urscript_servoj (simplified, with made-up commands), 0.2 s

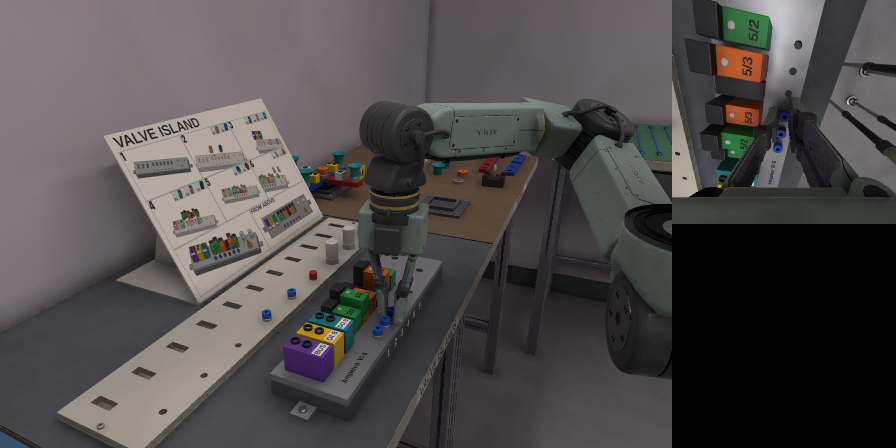R joints 77 106 -67 131 -63 95 139, 547 -36 52, 0 0 -100, -98 -18 0, 11. Torso joints 576. Base. Camera 333 535 425, 43 -82 -38, -89 -46 -2
servoj([1.3392, 1.8542, -1.1750, 2.2893, -1.0967, 1.6668, 2.4243])
rq_move(231)
set_torso([0.576])
set_base([0.000, 0.000, 0.0000])

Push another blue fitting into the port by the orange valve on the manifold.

servoj([1.3395, 1.8564, -1.1697, 2.2866, -1.0935, 1.6690, 2.4240])
rq_move(199)
